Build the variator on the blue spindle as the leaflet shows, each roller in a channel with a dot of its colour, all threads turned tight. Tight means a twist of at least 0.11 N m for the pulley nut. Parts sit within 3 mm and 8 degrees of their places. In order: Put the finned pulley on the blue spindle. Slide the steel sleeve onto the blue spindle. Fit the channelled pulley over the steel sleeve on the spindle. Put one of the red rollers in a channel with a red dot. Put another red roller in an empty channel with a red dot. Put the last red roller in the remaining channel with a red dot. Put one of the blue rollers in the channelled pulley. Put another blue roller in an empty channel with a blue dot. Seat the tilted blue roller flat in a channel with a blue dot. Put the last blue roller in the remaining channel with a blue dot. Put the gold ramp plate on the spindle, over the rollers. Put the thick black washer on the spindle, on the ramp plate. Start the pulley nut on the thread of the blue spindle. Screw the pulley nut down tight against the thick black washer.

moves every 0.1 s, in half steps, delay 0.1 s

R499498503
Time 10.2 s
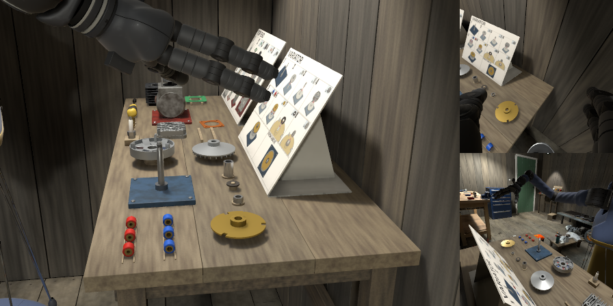C519 R493533419570551551564489424152t500408677i515590678m485590678e335537371

B500499496
B501495485
B503490471
B504486457
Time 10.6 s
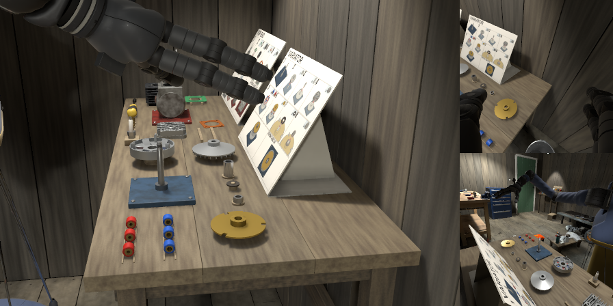C519 R489533410572551548560489421152t500408677i515590678m485590678e329537368

B504482445
B504479435
B505476428
B505475424
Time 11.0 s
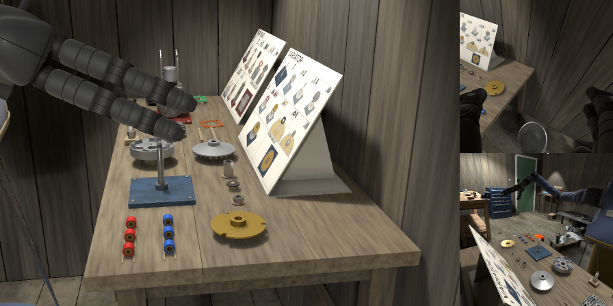C519 R465533373579551534545489411152t500408677i515590678m485590678e300537361

B505475424
B504476427
B504479434
B504482443
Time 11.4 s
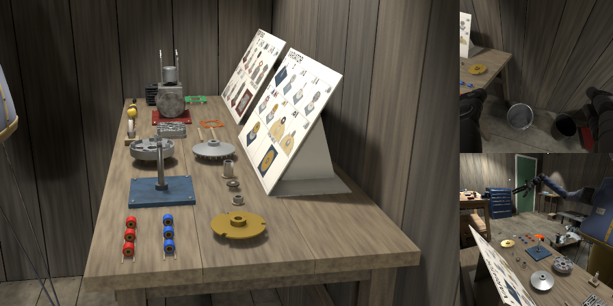C519 R429533336584551517526489404152t500408677i515590678m485590678e265537358

B503485455
B502489469
B501495484
hold
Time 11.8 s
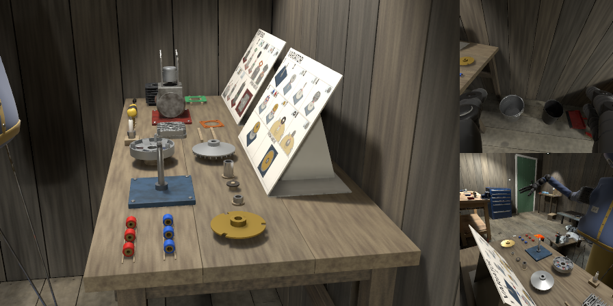C519 R409533321586551509517489402152t500408677i515590678m485590678e249537360

hold
hold
hold
hold
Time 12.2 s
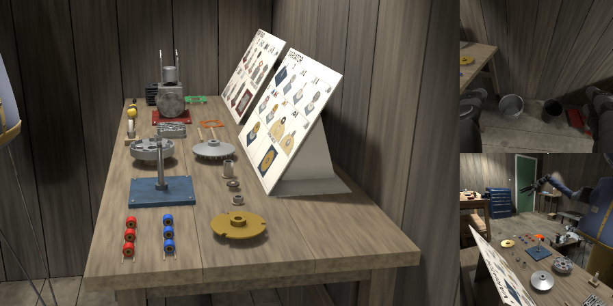C519 R410533322586551509516489402152t500408677i515590678m485590678e249537360

hold
hold
R518500519487490501500t500506500i500494500m500494500
R538504540472478500500t500512500i500488500m500488500
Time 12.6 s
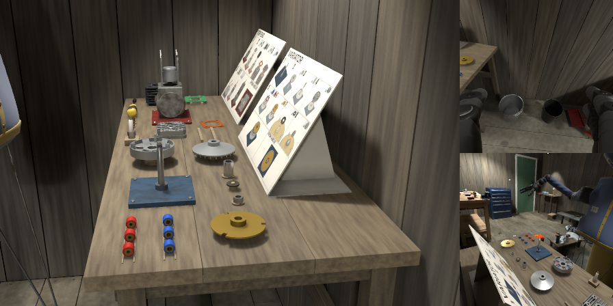C519 R411533323585551509519486403152t500410677i515589678m485589678e249536359

R560506562458468500500t500511500i500489500m500489500
R570508575449462500500t500510499i500490499m500490499e537478473
R575510583444456501500t500507499i500496499m500496499e549474466
R573510587443454499500t500505500i500496500m500496500e553470464
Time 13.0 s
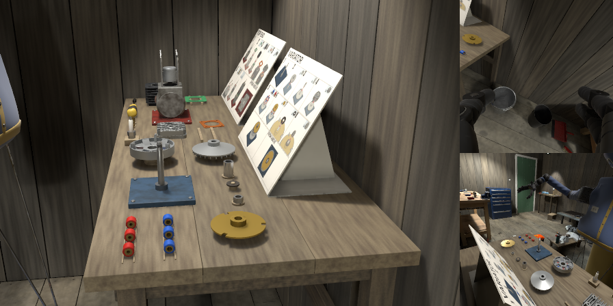C519 R424536337582555513543455422128t500424677i515575678m485575678e257531353

R571510588443452499500t500497501i500497501m500497501e557468463
R569508589445452498500t500505502i500490501m500490501e561472466
R567510593447452497500t500501500i500499500m500499500e566476465
R565510594447452497500t500509501i500494501m500494501e571476467
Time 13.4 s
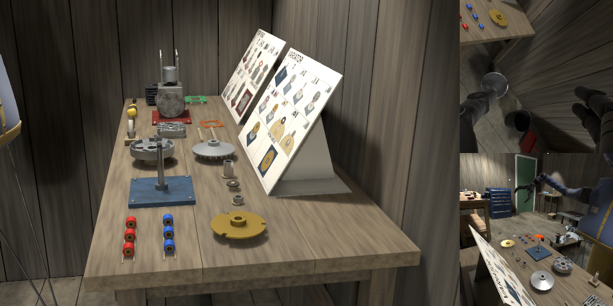C519 R439539355578560518562431464119t500427678i515569679m485569679e270525346

R562512596447452497500t500499498i500503499m500503499e577478465
R560508597449452496500t500499499e581478468
R558512598449450496500i500504499m500504499e588482468
R556510597450448495500
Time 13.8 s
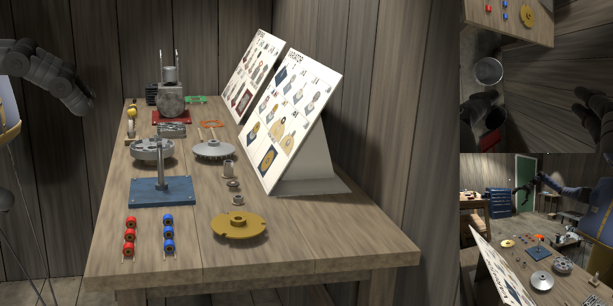C519 R451542375573566521564424515122t500427677i515571678m485571678e289520339

R552512599450448495500
R549512601452448494500
R548512604452448494500
R547512602452446494500
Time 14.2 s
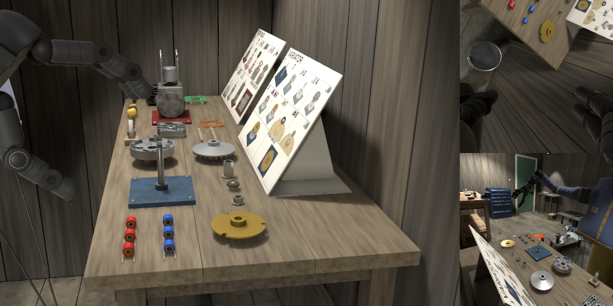C519 R462545395567570524546436562123t500427677i515572678m485572678e312517334

R544514604454444493500
R544514604454444493500
R540516606454444493500e622486502
R539516607456444493500e623482508
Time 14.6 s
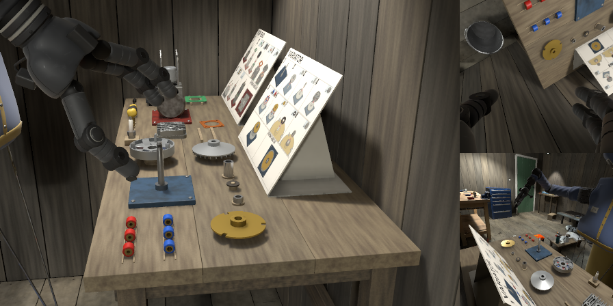C519 R472549417561575525510461592123t500427677i515572678m485572678e339515333

R534516608456442493500e622482513
R531518607455442492500
R531518607457442491500
R531518610458440492500
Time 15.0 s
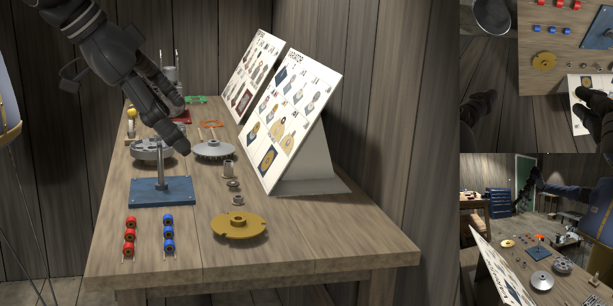C519 R479554439554580525468492595123t500427677i515572678m485572678e367511338

R528520609458438492500e626482543
R526520610460438491500e615464548
R522520610462436490500e602444553
R519520610462436490500e599438560
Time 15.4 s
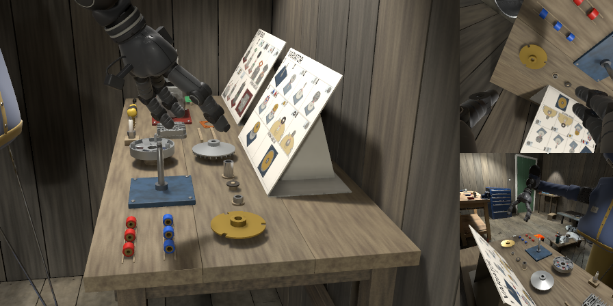C519 R485559461548584525430519569123t500427677i515572678m485572678e393503348

R516522609460434491500e605456566
R516524609462434490500e607474574
R516526609463432492500e606482579
R512528609463432492500e601484584
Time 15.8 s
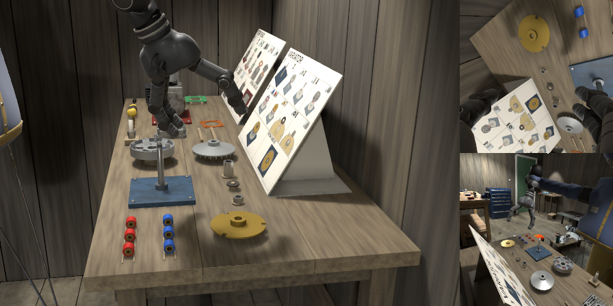C519 R488565483542588522410537521123t500427677i515572678m485572678e416494365

R510528610464430491500e596486590
R508528611464430491500e589476594
R506528608467428492500e569434601
R504528607467428492500e559414607
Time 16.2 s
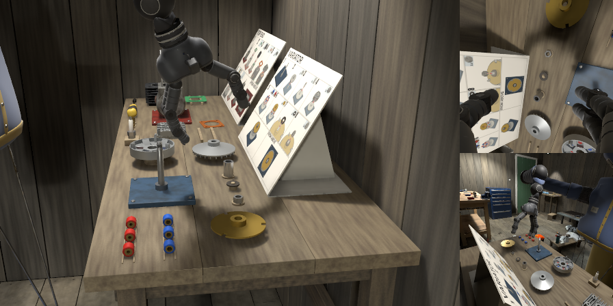C519 R491572506536591519416541464123t500427677i515572678m485572678e436486386

R502528604467428492500e559438607
R501530602468428493500e562476607
R501532599470428492500e558492605
R499534600470426492500e555494607
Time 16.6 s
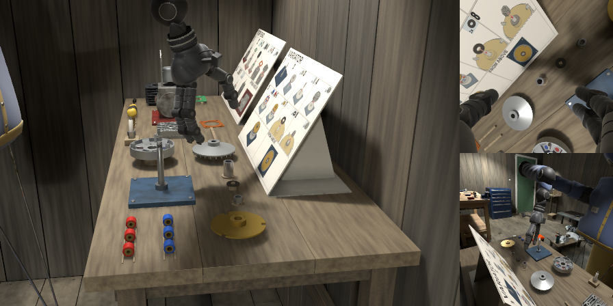C519 R491578527531594515449530419123t500427677i515572678m485572678e448476410

R497532600471426494500e549494606
R495532596471426494500e543496607
R494534595474426495500e537498604
R493532590475428494500
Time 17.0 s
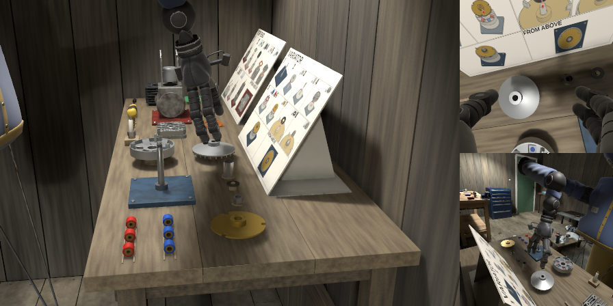C519 R491586547527596512501512401123t500427677i515572678m485572678e458474434

R495526573479440496500
R493520555485456498500
R495510531492476498500
hold
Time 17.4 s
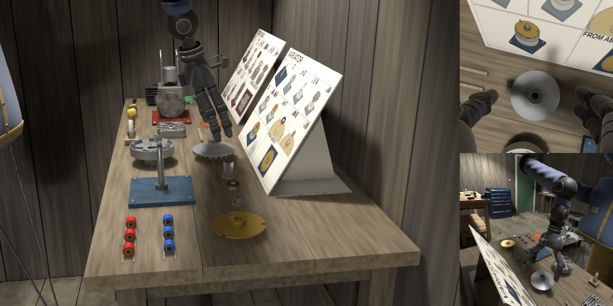C519 R490591558525596509534500406123t500427677i515572678m485572678e461473449

hold
hold
R499498503500500500500
hold
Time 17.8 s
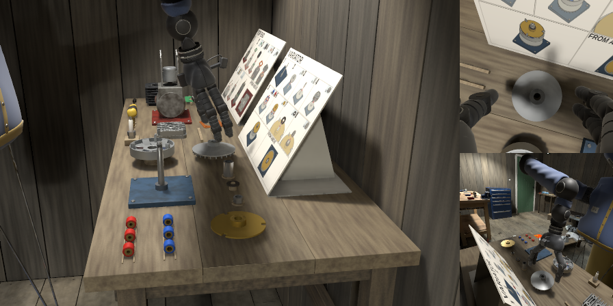C519 R490591558526596509534500406123t500427677i515572678m485572678e461473449

R498508501
R496528498
R495548496
R496560498
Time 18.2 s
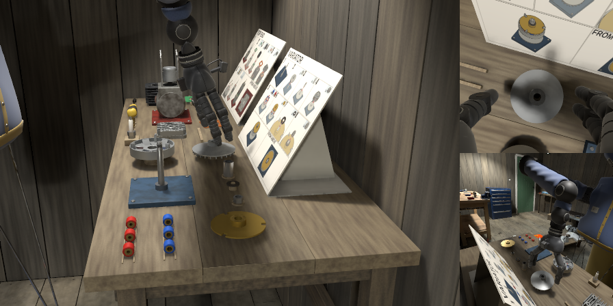C519 R490596558526596509534500406123t500427677i515572678m485572678e462477449

R496558498499502498500
R497546499
R498528501t500507500i500495500m500495500
R498512501
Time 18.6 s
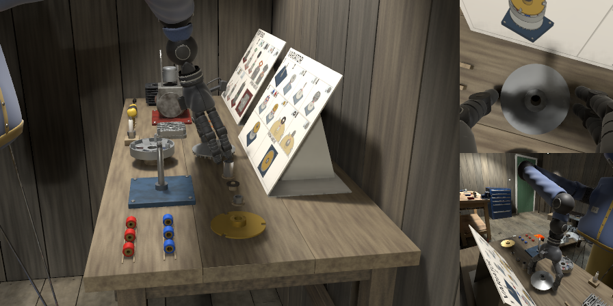C519 R489606557526596509533499406121t500428677i515571678m485571678e464484450

R498502501i500495500m500495500
Rt500501500i500495500m500495500
Rt500496500i500495500m500495500
Ri500495500m500495500
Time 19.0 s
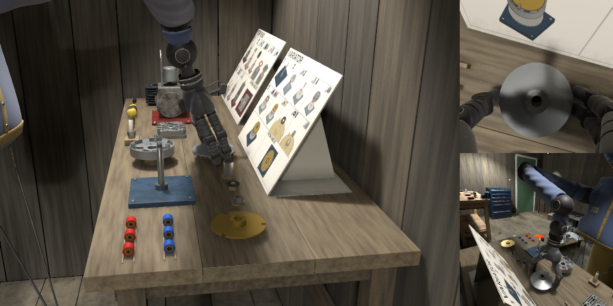C519 R489607557526596509534499406110t500432677i515565678m485565678e465484450

Ri500495500m500495500
Ri500495500m500501500
Rt500499500i500495500m500502500
Ri500499500m500502500
Rt500509500i500496500m500494500
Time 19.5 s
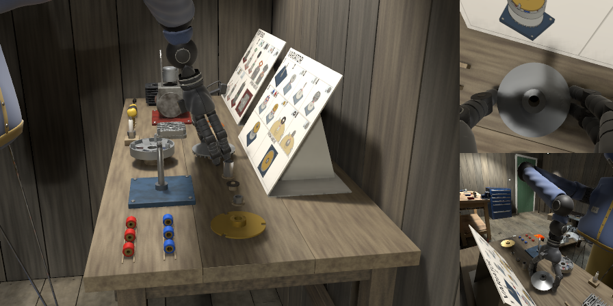C519 R489607557526596509534499406111t500428677i515560678m485564678e465484450

R498498504t500516500i500491500m500488500
Rt500523500i500485500m500483500
Rt500522500i500482500m500483500
Rt500523500i500480500m500481500
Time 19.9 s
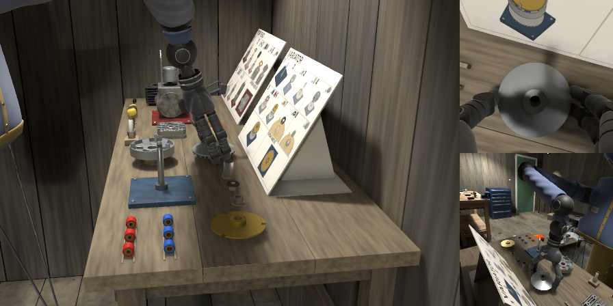C519 R489607557526596509534499406104t500433677i515559678m485560678e465484450

R497496502
Rt500524500
Ri500481499m500483500
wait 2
R498476504
R497456502
R497432502e486458488
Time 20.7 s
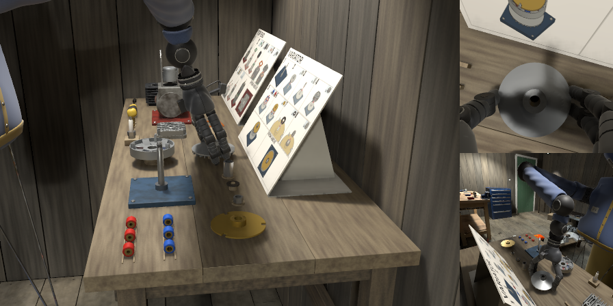C519 R489604557526596509534499406104t500433677i515559678m485560678e464482450

R497418499e482450485
R498404497500500500500e477442481
R495402487e474444471
R490416460e469452448
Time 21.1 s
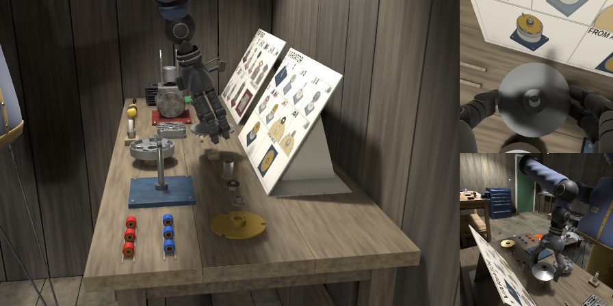C519 R489587556527596509534500406104t500433677i515559678m485560678e459470446

R483434433e467464424
R480458412e465480407
R476478405e465494402
R475492400e463504399
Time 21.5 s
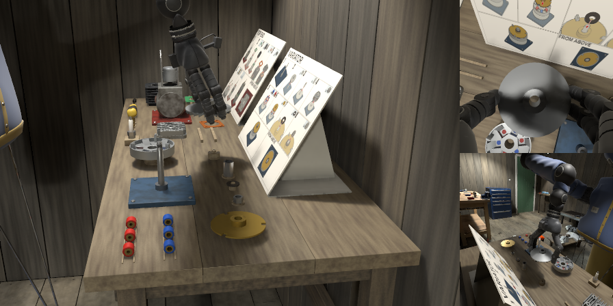C519 R486576542527596509534500406104t500433677i515559678m485560678e452464428

R475496400e458506399
R475498403e457510400
R476498409e456512407
R481506430e467516429
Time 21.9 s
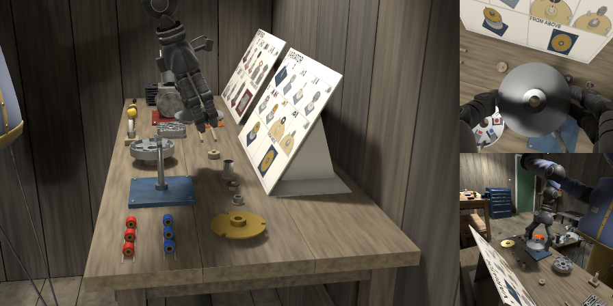C519 R481575521527596510534500406104t500433677i515559678m485560678e443465408

R487512454e479516454
R493508481
hold
hold
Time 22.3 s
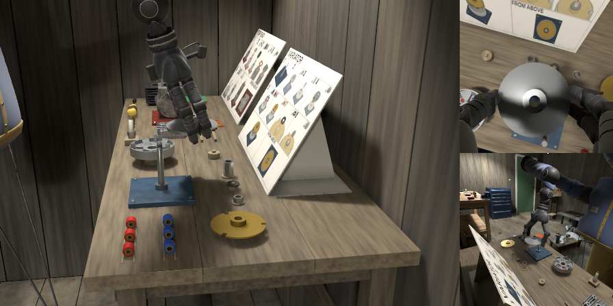C519 R479577512526596510534500406104t500433677i515559678m485560678e440467402

R479498489
R459498474
R442498462
R437498461
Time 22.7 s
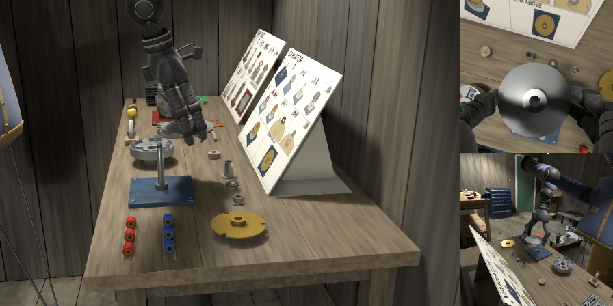C519 R473578508527596509533500406104t500433677i515559678m485560678e436467397

R441500463499500498500e467502457
R448504468e471502464
R468508482e483508475
R487514494e497514488
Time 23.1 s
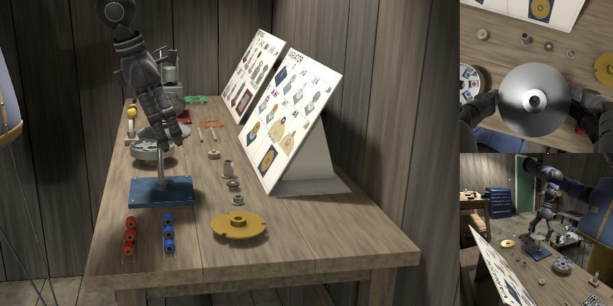C519 R462578500528596509534499406104t500433677i515559678m485560678e431467390

R497518502
R499520503
R498534501
R498548501
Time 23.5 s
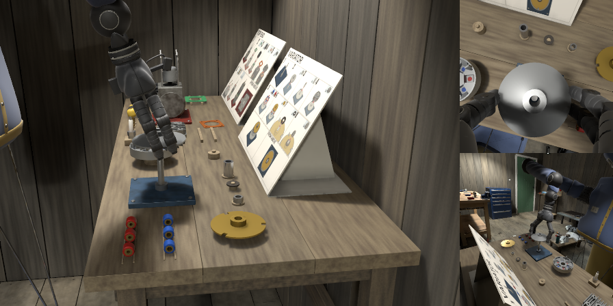C519 R462583500527596509534499406104t500433677i515559678m485560678e433471391

R497558502
R497562502e519546500
R498562501e516546500
R498556501e514548496
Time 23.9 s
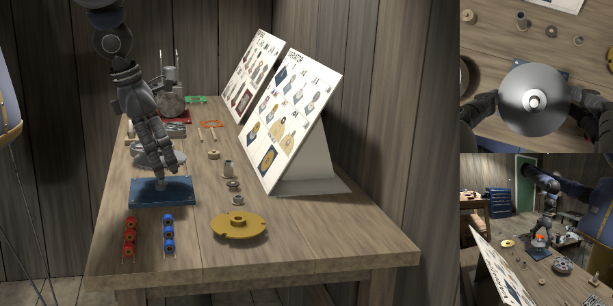C519 R461596500527596509534499406104t500433677i515559678m485559678e438480392

R498544501e511540498
R498530501
R497514502
hold
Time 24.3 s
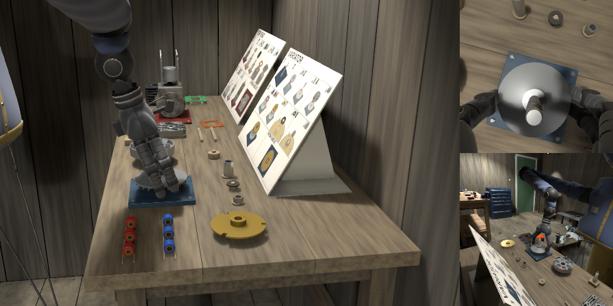C519 R461605500527596509534499406104t500433677i515559678m485559678e440485393

hold
Rt500518500i500486500m500487500
R499500503t500506500i500495500m500496500
Rt500499500i500501500m500501500
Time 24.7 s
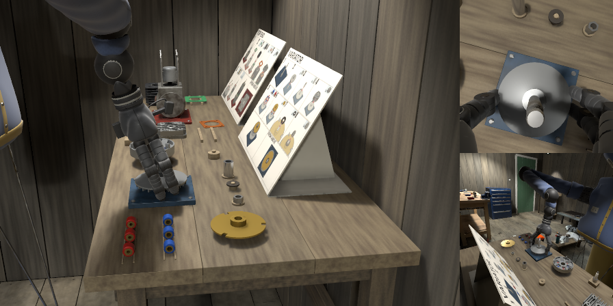C519 R461605500527596508534498406104t500432676i515559678m485559678e441484393

Rt500498500i500502500m500502500
Rt500498500i500504500m500504500
Rt500497500i500504500m500505500
Rt500493500i500510500m500513500
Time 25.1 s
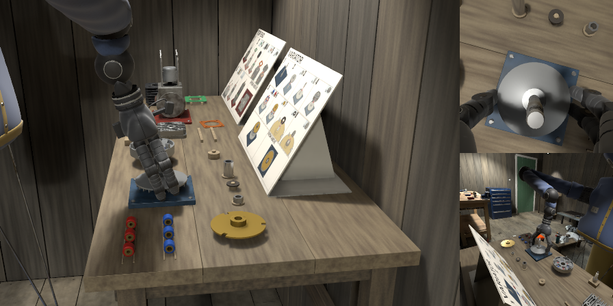C519 R461605500527596508534498406111t500429676i515563678m485562678e441485393

Rt500495500i500509500
Rt500499500m500506500
Rt500502500
hold
hold
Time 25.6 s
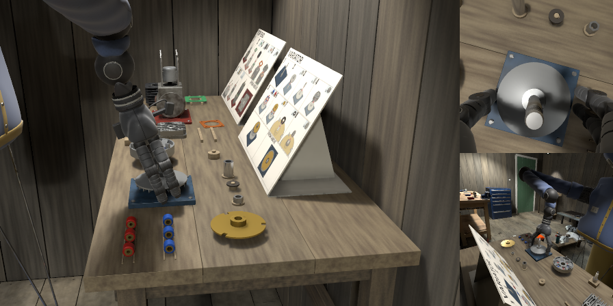C519 R461605500527596509534499406122t500427676i515571678m485572678e440485393

R498498501
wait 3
R498476504t500509500i500492500m500491500
R498454504t500513500i500488500m500487500
R498444501i500488500m500488500
